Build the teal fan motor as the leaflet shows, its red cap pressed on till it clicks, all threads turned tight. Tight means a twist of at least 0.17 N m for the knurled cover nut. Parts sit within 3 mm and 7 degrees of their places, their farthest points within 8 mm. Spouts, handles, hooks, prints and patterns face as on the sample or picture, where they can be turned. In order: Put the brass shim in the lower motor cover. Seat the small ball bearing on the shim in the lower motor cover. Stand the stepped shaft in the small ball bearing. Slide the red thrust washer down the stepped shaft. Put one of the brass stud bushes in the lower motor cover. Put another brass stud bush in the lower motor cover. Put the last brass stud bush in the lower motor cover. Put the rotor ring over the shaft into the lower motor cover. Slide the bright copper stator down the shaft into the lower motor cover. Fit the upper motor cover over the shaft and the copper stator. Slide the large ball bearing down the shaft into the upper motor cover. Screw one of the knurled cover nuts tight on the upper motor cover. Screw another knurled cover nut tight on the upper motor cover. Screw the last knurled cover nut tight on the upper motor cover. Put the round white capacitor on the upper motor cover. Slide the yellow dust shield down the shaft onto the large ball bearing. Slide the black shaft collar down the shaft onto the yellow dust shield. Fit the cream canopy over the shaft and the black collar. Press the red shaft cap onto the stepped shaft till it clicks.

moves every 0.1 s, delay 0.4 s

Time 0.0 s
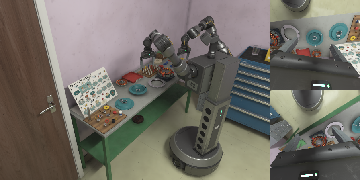C534 R612712692500600500415500447110e665633728 L526704650500600500415500447110e546630589

hold
R500498500 L500498500
R500493500e500494500 L500493500e500494500
R500487500e500487501 L501487500e499487500
R501482500e500481501 L501481500e500481500
R501477500e501478499 L500477500e502478500
R500473500e502476498 L500473500e503476501
R500475500e501477499 L500476500e501477500
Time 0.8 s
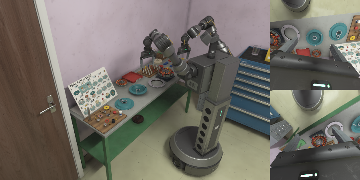C534 R612710692500600500415500447110e665632727 L526702650500600500415500447110e547629589

R501478500e501478500 L500478500e500478500
R500479500e500479500 L500479500e500479500
R500481500e499480500 L500480500e499480500
R500481500e499480501 L501480500e499480500
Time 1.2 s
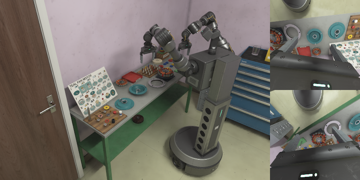C534 R612700692500600500415500447110e666623727 L526692650500600500415500447110e547619589

R501478500e500479500 L501478500e501479500
R501479500e500479500 L500479500e500479500
R500480500e500479500 L500480500e500479500
R500480500e500479500 L500480500e500479500
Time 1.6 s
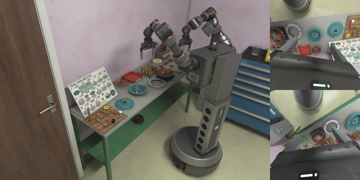C534 R612691692500600500415500447110e666614727 L526683650500600500415500447110e547610589

R500479500e500479500 L500479500e500480500
R500479500e500480500 L500479500e500480500
R500480500e500480501 L501480500e499480500
R501485500e498482503 L501485500e497482499
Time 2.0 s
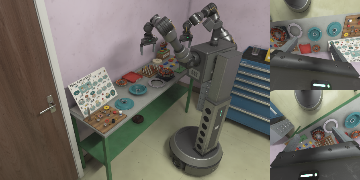C534 R612682692500600500415500447110e666605727 L526674650500600500415500447110e547601589

R501491500e497488503 L500491500e496487499
Re499496501
hold
hold
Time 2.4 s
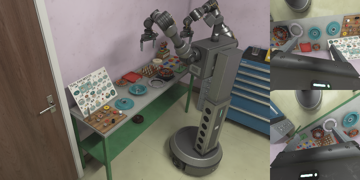C534 R612673692500600500415500447110e666596727 L526665650500600500415500447110e547592589

hold
hold
B500500501
B500500505
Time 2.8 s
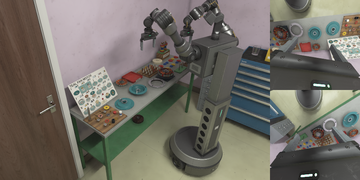C534 R612672692500600500415500447110e665593728 L526664650500600500415500447110e546589589

B500500512
B500500519
B500500526
B500500533
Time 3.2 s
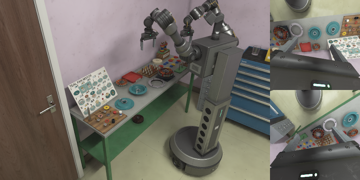C534 R612672692500600500415500447110e665593728 L526664650500600500415500447110e547589589

B500500539
L500499499 B500500544
R499500500 B500500550
L501500499 B500500555
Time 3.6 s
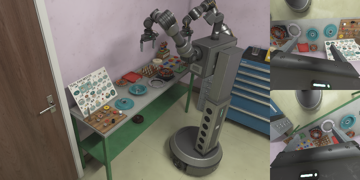C534 R608672689500600500419500441110e660593727 L525664641500600500419500441110e549589583

B500500560
L500500499 B500500565
R501499499 L500499499 B500500569
B500500573
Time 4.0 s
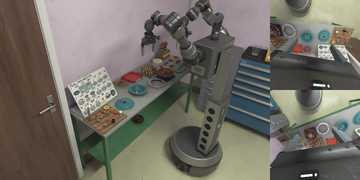C534 R601672680500600500428500430110e647593726 L525664621500600500428500430110e557589567

B500500575
B500500578
L501500500 B500500580
R500500500 L501500500 B500500582
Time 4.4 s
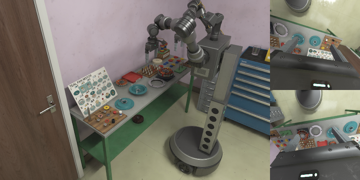C534 R593672666500600500444500417110e630593720 L531664592500600500444500417110e572589547

B500500583
B500500584
B500500583
B500500583
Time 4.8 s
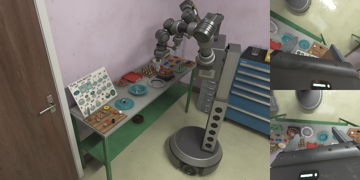C534 R587672647500600500466500406110e610593709 L545664561500600500466500406110e595589528

B500500582
B500500580
B500500576
B500500573
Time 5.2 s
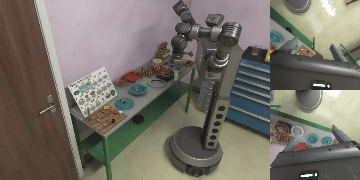C534 R586672627500600500491500400110e592593693 L567664533500600500490500400110e625589513

B500500570
B500500565
B500500561
B500500556
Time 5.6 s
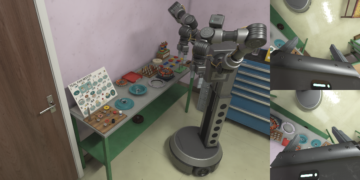C534 R590672608500600500515500401110e580593674 L594664512500600500515500401110e655589507

R500500501 B500500551
B500500546
L499499501 B500500539
B500500533
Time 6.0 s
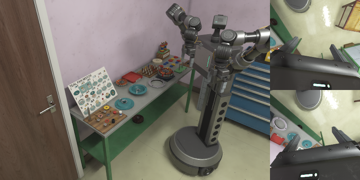C534 R596672594500600500534500406110e574593655 L619664501500600500534500406110e681589508

B500500527
R499500501 L499500501 B500500520
B500500513
R499500501 L498500501 B500500506
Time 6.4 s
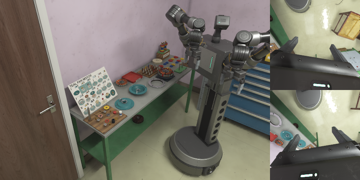C534 R602672585500600500546500411110e572593642 L637664496500600500546500411110e698589511

B504500502
B514500500
R498500500 B526500499
B538500499
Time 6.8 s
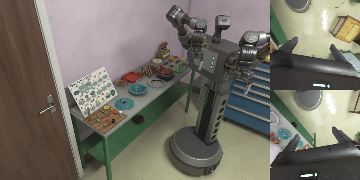C534 R605672582500600500551500414110e571593636 L645664495500600500551500414110e706589514

L495502496 B548500500
B555500500
B561500500
B564500500
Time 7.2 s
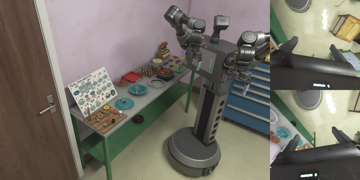C534 R599671579499600500551500414110e566593633 L639663492499600500551500414110e701589511

B563500500
B560500500
B555500500
B547500500
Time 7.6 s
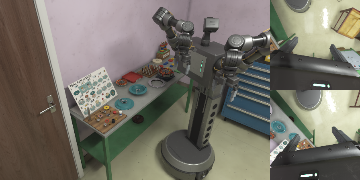C534 R577672565500600500551500414110e546593621 L616664478500600500551500414110e681589499

B537500500
B526500500
B514500500
B504500498
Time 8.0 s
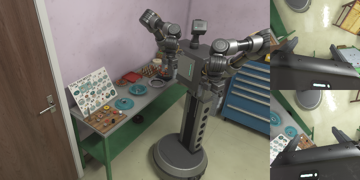C534 R554672552500600500551500414110e523593608 L593664464500600500551500414110e658589485

B500500493
B499500484
B500500474
L496501500 B500500466
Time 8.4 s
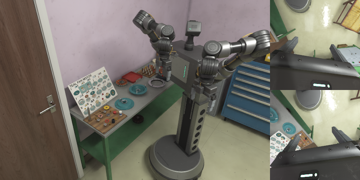C534 R545672547500600500551500414110e512593601 L585664459500600500551500414110e648589479

B500500459
L498500501 B500500451
R501499502 B500500444
B500500439
